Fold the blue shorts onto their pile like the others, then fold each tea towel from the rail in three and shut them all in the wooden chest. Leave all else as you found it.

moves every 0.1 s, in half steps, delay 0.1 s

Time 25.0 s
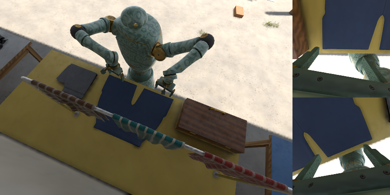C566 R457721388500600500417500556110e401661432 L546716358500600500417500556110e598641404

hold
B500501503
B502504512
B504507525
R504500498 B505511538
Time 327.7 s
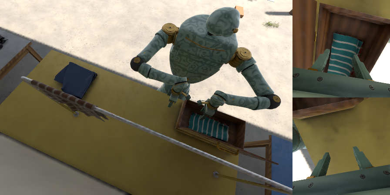C566 R555723339493598481465479408060e495670382 L611722318492598481535521591059e687666324

B504429500
B504429501
B503430501
B503430501
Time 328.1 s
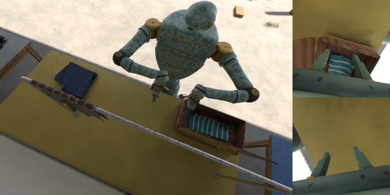C566 R527723348493598481466479408060e467670392 L583722327492598481534521592059e660666334

B503430501
B504431501
B504434501
B503435500
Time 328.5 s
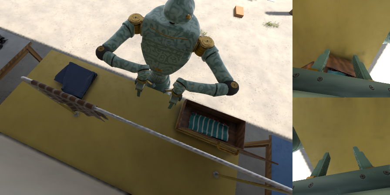C566 R500723358493598481466479408060e440670400 L556722337492598480534521592059e633666343

B503438501
B503441501
B503444501
B502448500
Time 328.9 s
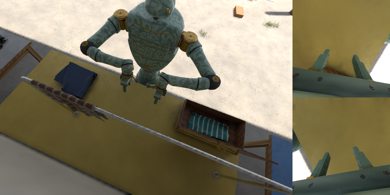C566 R475723366493598481466479408060e415670408 L531722345492598480534521592059e608665352

B502452500
R503498501 B502456501
B502461501
B502466500
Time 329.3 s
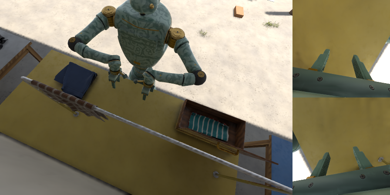C566 R456723373493598481466479408060e396670415 L512722352493598480534521592059e589666358

B502470500
B501475500
B501481501
B501487500
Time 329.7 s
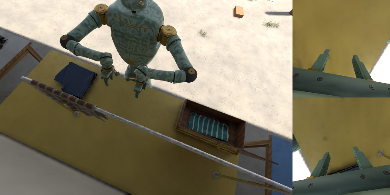C566 R444723376493598481466479408060e383670419 L500722356493598481534521592059e576666362

B501492500
hold
hold
hold
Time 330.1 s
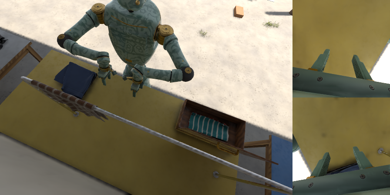C566 R440723377493598481466479408060e380670420 L496722357493598481534521592059e573666364

R498498496496500502500 L498498496496500502500
R492498492491500504500 L493498490491500504500
R487498486483500505500 L489498485483500505500
R485498480477500508500 L487498480477500508500
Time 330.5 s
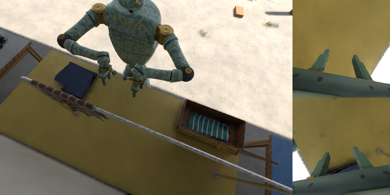C566 R439722376492597478467476409060e380670420 L496722355491597478533524591059e573666364

R482496475472502510500 L482496475472502510500
R479494472470502511500 L481494471470502511500
R479492472468500512500 L478492470468500512500
R477490473468500512500 L478490470468500512500
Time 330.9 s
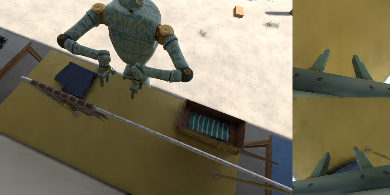C566 R436722371485591460468458415060e378671422 L492722350485590460532543585059e572668364

R477490473466500513500 L478490470466500513500
R479488472466502513500 L481490471466502513500
R479488472468502512500 L481488471468502512500
R477488473468500512500 L481488471468500512500
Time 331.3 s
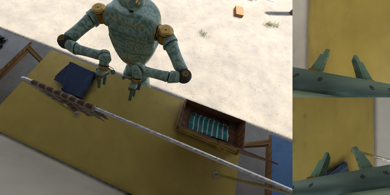C566 R431720366477577440473436428060e377674424 L488720344477577440527564572059e571673364

R477488473468500512500 L480488474468500512500
R478486475468500512500 L480486474466502513500
R480484474468502512500 L480484474466500513500
R481484476466500513500 L480484474468500512500
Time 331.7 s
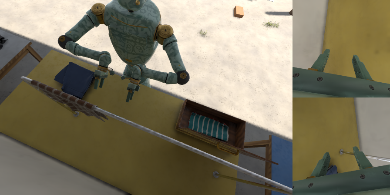C566 R426717360471559425479420444060e375678426 L484717338471559425521581555059e570677364

R478480475466500513500 L481482476468500512500
R477480477468500512500 L481480476466500513500
R480478478468500512500 L481476476466500513500e484512498
R480476478466500513500 L480476478468502512500
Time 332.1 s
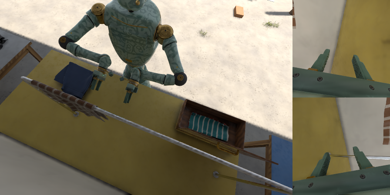C566 R422714354467538414487407465060e374680428 L479714332467538413513593535059e567682365

R480474478466500513500 L480474478468502512500
R478474479468500512500 L481474478468500512500
R480472478468500512500e499496498 L482472479466500513500
R480470480468500512500e503496497 L482470479466500513500
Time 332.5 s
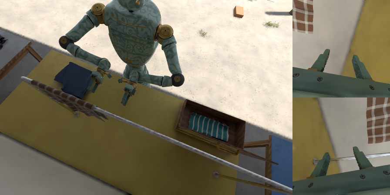C566 R417709350464514408495401487060e374682429 L475709327464514408505599513059e564685364

R480468480468500512500e503498497 L481470482468500512500
R481470482468500512500e503502497 L481468482468500512500
R482472484470500511500 L483472486470500511500
R485476485475500509500 L485474487475500509500
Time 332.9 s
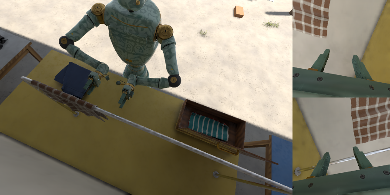C566 R413702345464489407504401510060e374681428 L471702323465489407496599490059e559687364

R487480490481500506500 L490480491481502506500
R491486495487500506500 L493484494487502506500
R497492497493500503500 L497492497493500503500
hold
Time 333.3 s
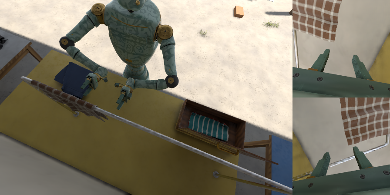C566 R411698343466474410509404525060e375682428 L469698321465473410490596475059e556688364

L501500502
hold
hold
hold
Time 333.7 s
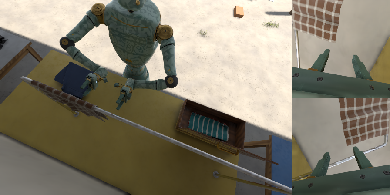C566 R410698343466472410510404526060e375682427 L469698321466472410490596474059e555689364

R497498499498500501500 L498498496496500502500
R495498493495500502500 L496496491495500502500
R492496486489500505500 L492496486491500504500e483496497
R489496481485500505500 L488494479485500505500
R488492477481500506500 L486492473481500506500
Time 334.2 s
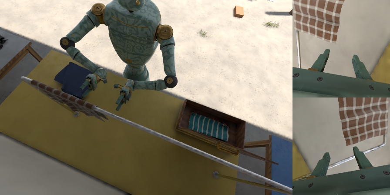C566 R409698341466468411511405530060e376682427 L468698319466468411488595471059e554689363

R486492473479500507500 L485492472481500506500
R484490470480500509500 L482490469480502509500
R484490470480500509500e526506480 L481490467480502509500
R484488468479500507500e530506478 L482490464479500507500
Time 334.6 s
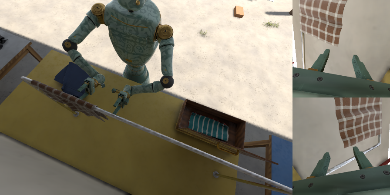C566 R406696335468454417516411543060e380684424 L464696313468454417483589457059e547690363

R483486466479502507500e531508477 L482486464479500507500
R483482466481502506500 L481480462479500507500
R482474464480500509500 L478472461480500509500
R483468466482500508500 L480466465482500508500
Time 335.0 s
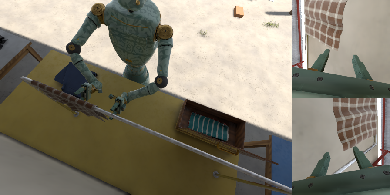C566 R403694328471441425521420556060e386686419 L460694305471440425479580444059e537692364

R485470472485500506500 L482468469485500506500
R490476478488500503500 L489472474489500505500
R493482484492500501500 L493480484493500503500
R497490493496500502500 L497490493
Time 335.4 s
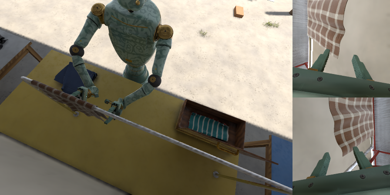C566 R400688322474431433525428565060e393687416 L457687298474431433475572435059e527692366

L499496498
hold
hold
R499484498 L500482500
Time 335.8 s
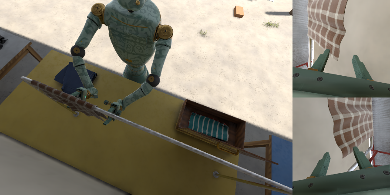C566 R399687321475429434525429566060e394687415 L456686296475429434474571434059e525691366

R498468496 L500464500
R497460497 L502454499e512468484
R497464499 L503458501
R497476499 L502474499
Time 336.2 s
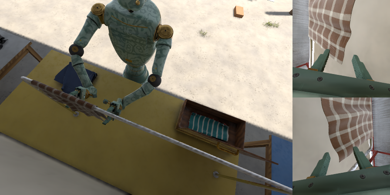C566 R399682320475430434525429566060e392684415 L456680296475430434474571434059e527688364

L500490500
hold
R501498502
R501498502500500500490 L501498502498500501491
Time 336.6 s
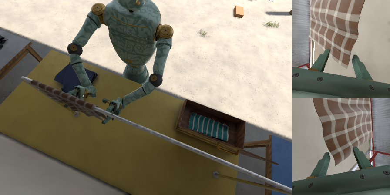C566 R398679320475430434525429566060e391682415 L456677296475430434474571435059e528685363

hold
hold
R501498502
R501498502498500501490 L501500502500500500490
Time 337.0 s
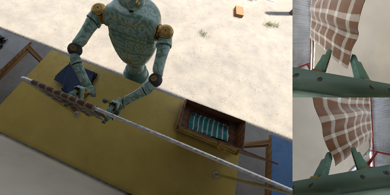C566 R398679320475430434525429566050e391682415 L456677296475429434474571434050e528685363

hold
R501500502500500500500
hold
R501498502500500500490 L501498502500500500490
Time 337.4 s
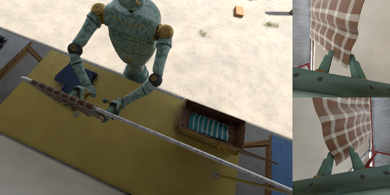C566 R398679320475429434525429566040e391682415 L456677296475429434474571434040e528685363

hold
hold
hold
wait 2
R500498500500500500490 L501498502500500500490
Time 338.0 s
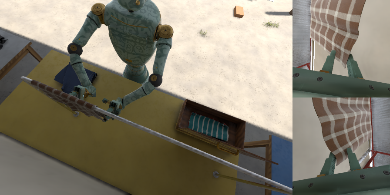C566 R399679320475429434525429566030e391682415 L456677296475429434474571434030e528685363

hold
hold
hold
hold
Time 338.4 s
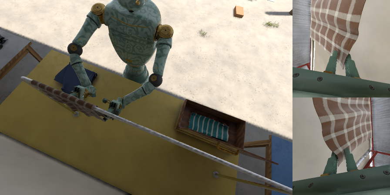C566 R398679320475429434525429566020e391682415 L456677296475429434474571434020e528685363

hold
hold
hold
hold
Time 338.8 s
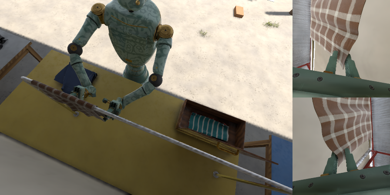C566 R398679320475429434525429566020e391682415 L456677296475429434474571434020e528685363

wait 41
R501500502500500500490 L500500500500500500490
hold
hold
hold
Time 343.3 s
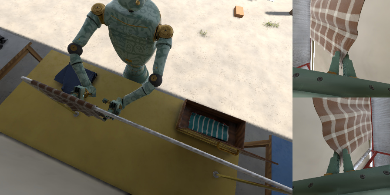C566 R399679320475429434525429566010e391682415 L456677296475429434474571434010e528685363

hold
L501498502
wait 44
R501498502500500500495 L501498502500500500495
R501498502500500500495 L501498502500500500495
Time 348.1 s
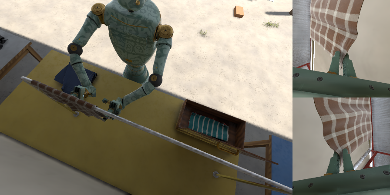C566 R398679320475429434525429566010e391682415 L456677296475429434474571434009e528685363

R501498502500500500495
hold
hold
hold
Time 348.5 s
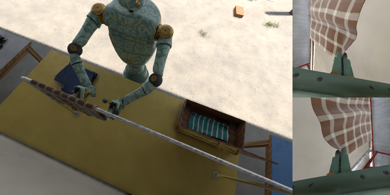C566 R399679320475429434525429566002e391682415 L456677296475429434474571434002e528685363

hold
hold
hold
hold
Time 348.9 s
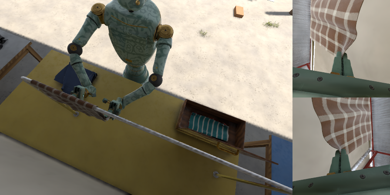C566 R399679320475429434525429566002e391682415 L456677296475429434474571434002e528685363

hold
hold
hold
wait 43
R501492506 L503494507
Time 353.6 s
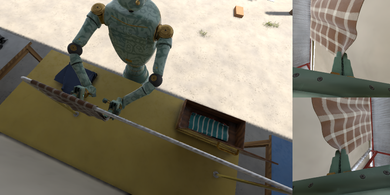C566 R399679320475429434525429566002e391682415 L456677296475429434474571434002e528685363

R504484514502500499500 L506486515502500499500
R508472523504500498500e470470511 L511476524504500498500
R511464530505500498500 L514468531505500498500
R512456536505500498500 L519460538507500497500
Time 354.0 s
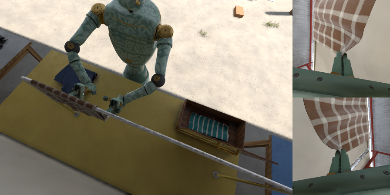C566 R399676322474431433525428565002e387679416 L457675299474430433475572435002e532684362

R513452538507500497500 L520454539507500497500
R513448540508500499500 L519452542507500497500
R513446540508500499500 L519452542505500498500e541468493
R513446540507500497500 L518450540505500498500
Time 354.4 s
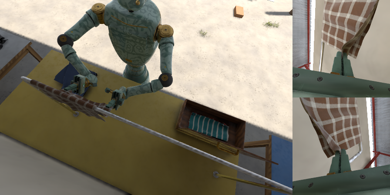C566 R402665331473436428523423560002e379671421 L462665308472436429477577440002e543678359

R513446540507500497500e471460524 L517450538507498497500
R513448540509500496500e475458522 L517450538512498497500
R513448540512500497500 L517450538512500497500
R513448540512500497500 L517448538511500495500
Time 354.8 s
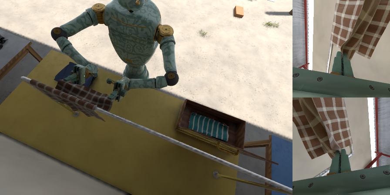C566 R405655339471442424521419554002e372663426 L465655316471442424479581446002e551672359

R513448540511500495500 L517448538513500494500e527468501
R513448538513500494500 L516446537514500496500e522466501
R513446538513500494500 L515446535514500496500e518468501
R513448534513500494500 L514444531513500494500e516470502
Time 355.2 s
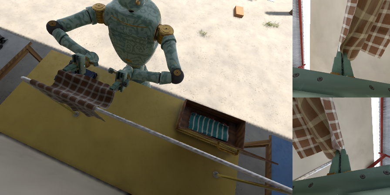C566 R408644347469450419518413546002e368656431 L469644324469450419482587454002e557665359

R510446528514500496500 L512442527513500494500e512468501
R509442525515500495500 L511442524514500496500e507466501
R507442521516500493500 L509442520515500495500e501466502
R506440519516500493500 L507438516517498495500e496460502
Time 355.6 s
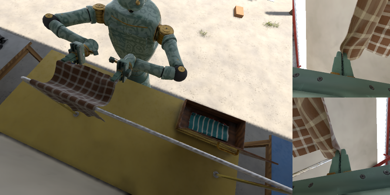C566 R409634352467459415515409538002e366648435 L471634329467459415485591461002e559659359

R505440517517500495500 L506440515519500494500
R504444514515500495500e504450518 L506444513517500495500
R502450510513500494500 L505450511515500495500
R503462507511500495500 L503462507511500495500
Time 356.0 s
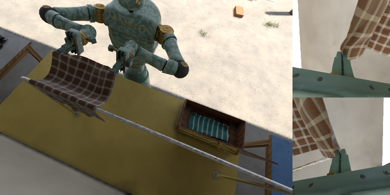C566 R410621355465472410510404526002e366639439 L472621332466472410490596474002e559651360

R502474504509500496500 L502474504507500497500
R501486502 L501486502
hold
R501498502
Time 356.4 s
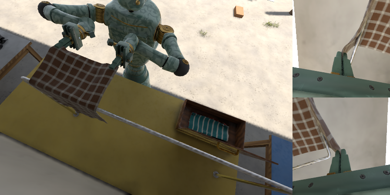C566 R411616356465478409508403521002e367634440 L472616333465477409492597479002e558646360

hold
hold
hold
hold
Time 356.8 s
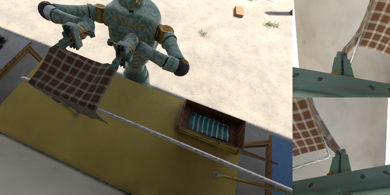C566 R411616356465477409508403521002e367634440 L472616333465477409492597479002e558646360

hold
hold
hold
hold
hold
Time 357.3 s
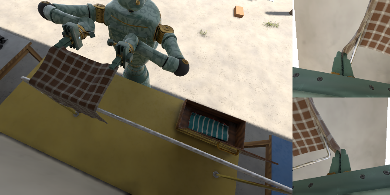C566 R411616356465477409508403521002e367634440 L472616333465477409492597479002e558646360

B499500500
B490500500
L501498502 B476500500
L504494509500500500500 B460500501
B449500501
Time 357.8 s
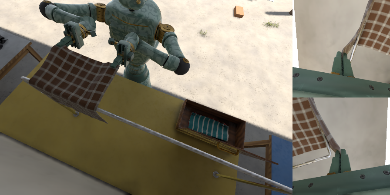C566 R412617360465478409508402521002e369634444 L474617337465478409492597479002e560646364

B443500501
B444500501
B451500501
B462500501
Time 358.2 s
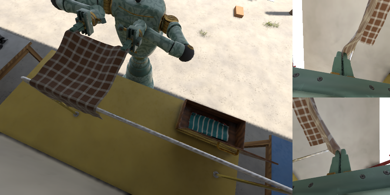C566 R422616383465477409508403521002e377634465 L484616360465477409492597479002e568646385

B477500500
hold
hold
hold
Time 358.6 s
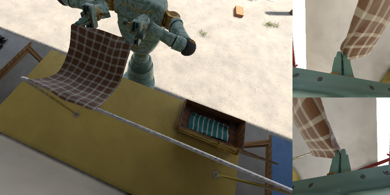C566 R425616391465477409508403521002e381634475 L487616368465477409492597479002e572646395

hold
hold
hold
hold
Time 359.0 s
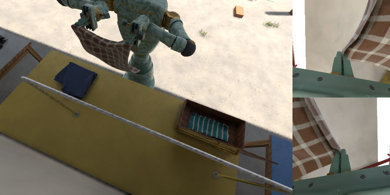C566 R425616391465477409508403521002e381634474 L487616368465477409492597479002e572646395

hold
hold
hold
hold
